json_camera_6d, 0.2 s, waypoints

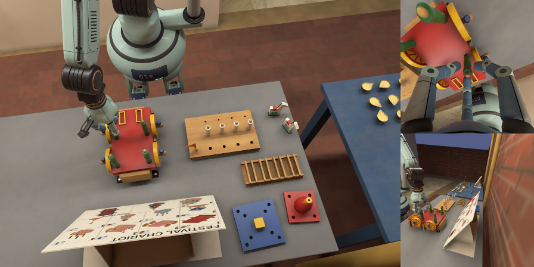R -287 -21 936, -1 46 89, -63 -69 35, 29, tips 0 -22 147, 20 12 146, -19 11 147. Base. Camera 968, -1 -46 -89
{"arm": {"position": [-0.287, -0.021, 0.936], "rotation": [-0.778, 0.557, -0.290, -0.628, -0.694, 0.351], "gripper": 0.029, "thumb": [0.000, -0.022, 0.147], "index": [0.020, 0.012, 0.146], "middle": [-0.019, 0.011, 0.147]}, "base": [0.000, 0.000, 0.000]}

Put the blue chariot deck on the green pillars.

{"arm": {"position": [-0.287, -0.033, 0.913], "rotation": [-0.778, 0.558, -0.290, -0.628, -0.695, 0.351], "gripper": 0.029, "thumb": [0.000, -0.022, 0.147], "index": [0.020, 0.012, 0.146], "middle": [-0.019, 0.011, 0.147]}, "base": [0.000, 0.000, 0.000]}
